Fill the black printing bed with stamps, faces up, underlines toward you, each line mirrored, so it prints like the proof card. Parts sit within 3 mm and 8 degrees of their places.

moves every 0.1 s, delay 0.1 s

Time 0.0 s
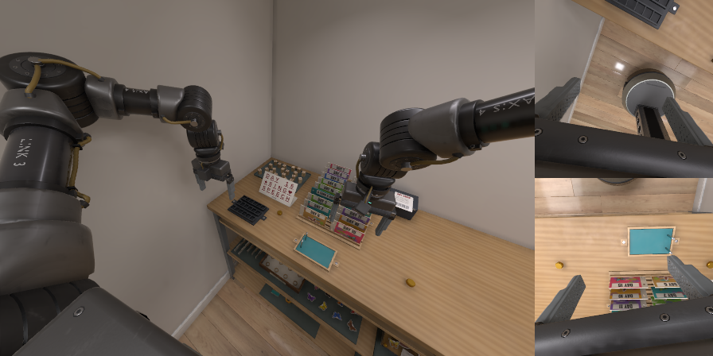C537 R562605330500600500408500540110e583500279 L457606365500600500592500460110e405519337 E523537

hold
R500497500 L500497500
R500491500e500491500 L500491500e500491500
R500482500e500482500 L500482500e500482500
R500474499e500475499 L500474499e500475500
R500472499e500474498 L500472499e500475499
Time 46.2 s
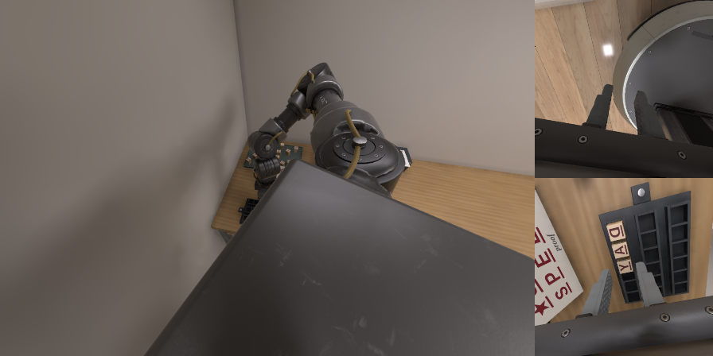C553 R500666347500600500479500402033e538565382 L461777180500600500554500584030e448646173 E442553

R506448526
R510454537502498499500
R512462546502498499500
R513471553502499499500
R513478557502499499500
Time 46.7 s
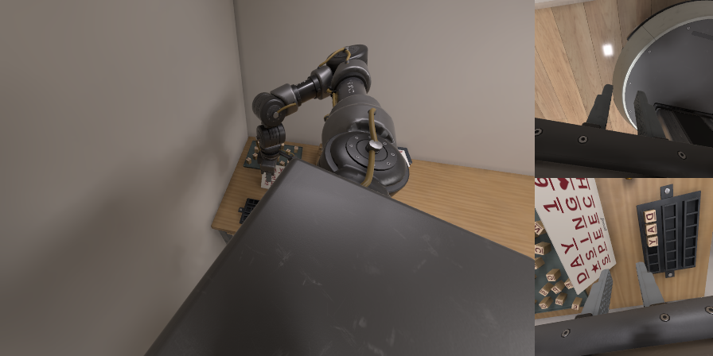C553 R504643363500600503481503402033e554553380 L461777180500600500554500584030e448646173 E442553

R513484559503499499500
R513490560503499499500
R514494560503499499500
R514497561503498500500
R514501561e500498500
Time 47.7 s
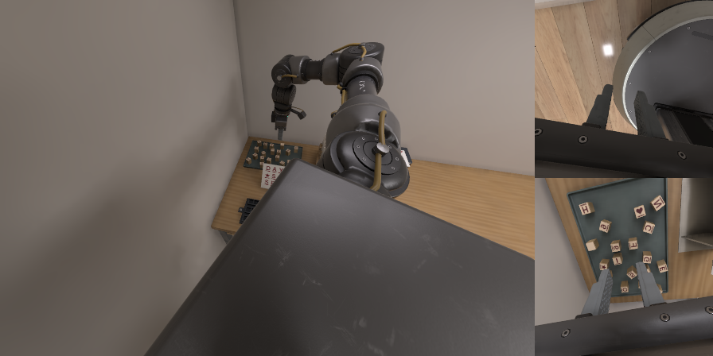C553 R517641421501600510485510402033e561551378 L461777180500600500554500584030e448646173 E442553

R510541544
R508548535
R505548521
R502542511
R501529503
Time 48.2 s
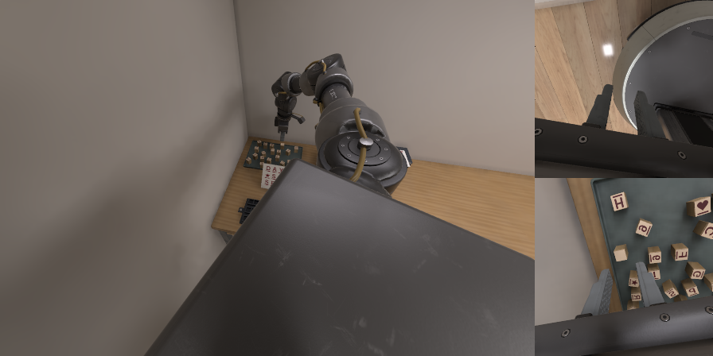C553 R521661438501599510486510402033e544560381 L461777180500600500554500584030e448646172 E442553

R500517500
R500507500
hold
hold
hold
hold
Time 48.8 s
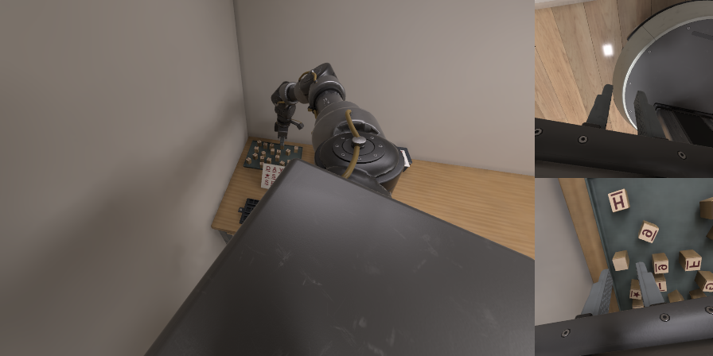C553 R521668439501599511486511402033e540565381 L461777180500600500554500584030e448646173 E442553

R501506503
R502513507
R502520506
R501520503
R501515500
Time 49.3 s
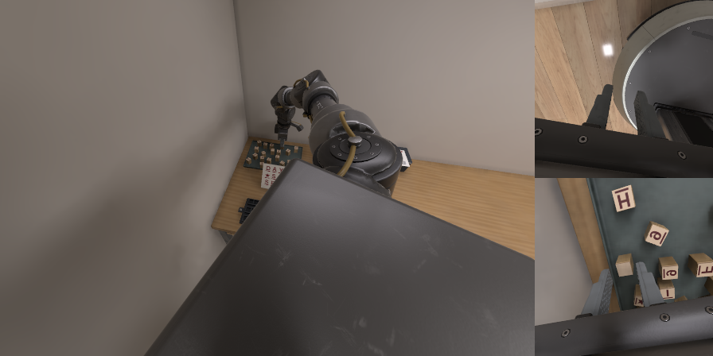C553 R522673441501599511486511402033e536570381 L461777180500600500554500584030e448646173 E442553

R500508499501500500476
hold
R500501500
hold
hold
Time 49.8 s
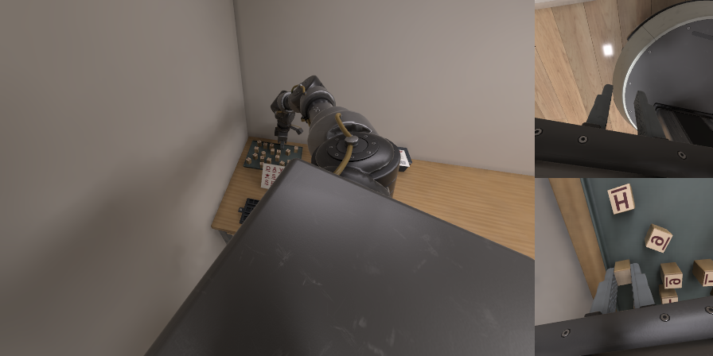C553 R522676441501599511486512402019e534573381 L461777180500600500554500584030e448646173 E442553

hold
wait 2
R500494500
R500486500
R500477500
R500472498
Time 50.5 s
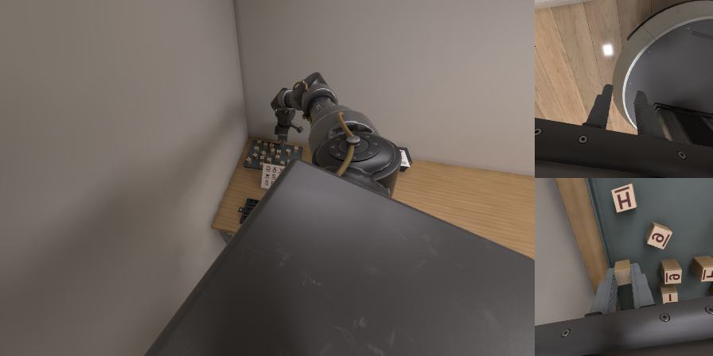C553 R522673441501599512486512402019e536571381 L461777180500600500554500584030e448646172 E442553

R499461496e519468503
R498453492
R495448484
R493450475499499500500
R490457467499494500500
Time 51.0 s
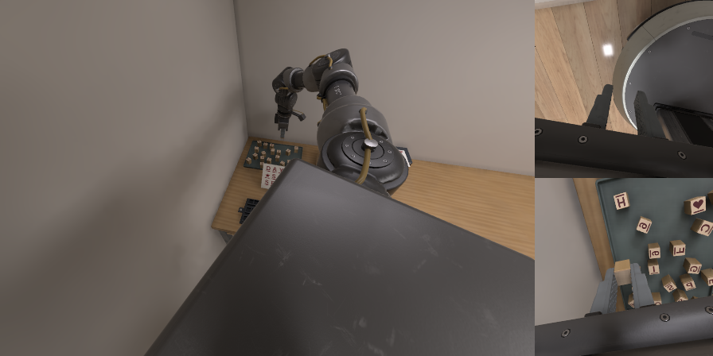C553 R521652436501599512486512402019e547557381 L461777180500600500554500584030e449646173 E442553

R488464461499487500500
R487474458499475500500
R487481458498465499500
R487487458498460499500
R487490458498459499500
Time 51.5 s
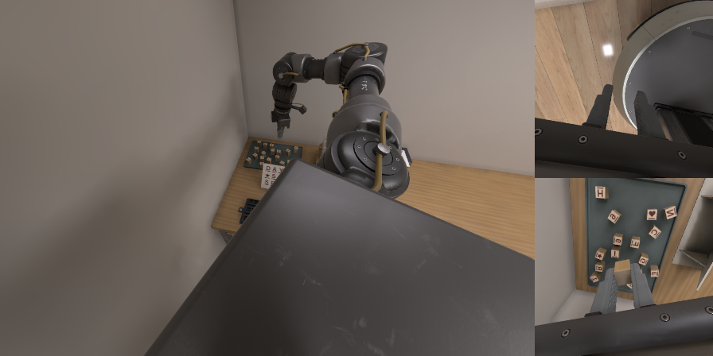C553 R515637417498599510523511403019e563551377 L461777180500600500554500584030e448646173 E442553

R487493457498458499500
R487495456498458499500
R486497455498458499500
R487499455498459499500
R487500456498458498500
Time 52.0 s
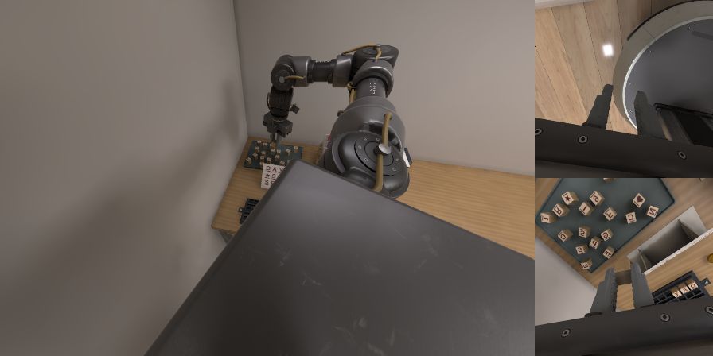C553 R509634396494600505581508441019e568551375 L461777180500600500554500584030e448646173 E442553

R486502456499458498500
R486504456499459498500e487496504
R487506456499459499500e485494505
R487507457499459499500 Le499500499
R488511458500459498500
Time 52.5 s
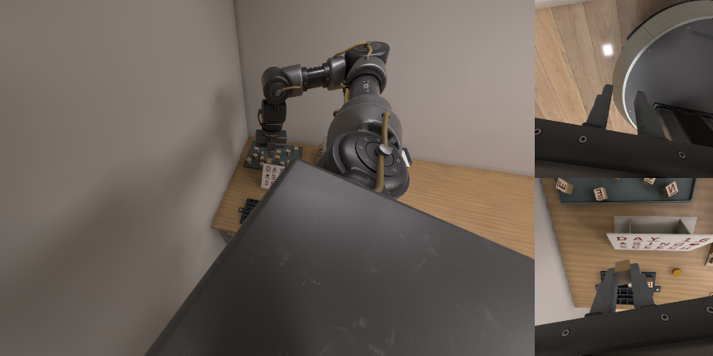C553 R502636375495600500600505509019e563550377 L461777180500600500554500584030e449646173 E442553

R488515459500459498500
R488518461500459499500
R489523464500459499500e462504508
R491528467501459499500e459507507
R492534473501460500500
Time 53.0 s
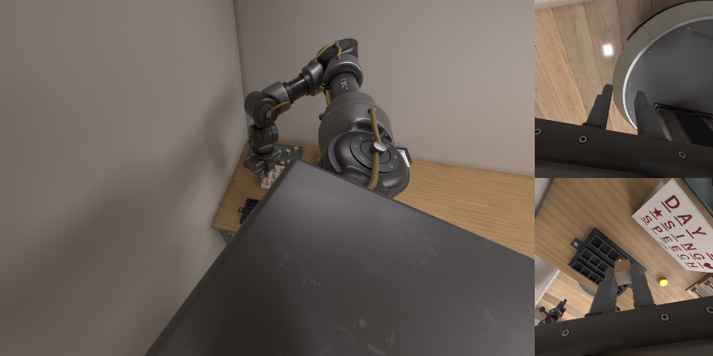C553 R496645356499600499570501571019e548551381 L461777180500600500554500584030e448646173 E442553

R493539478501460500500
R496542486501468500500
R498542492501477500500
R500536497500487500500
R500528499
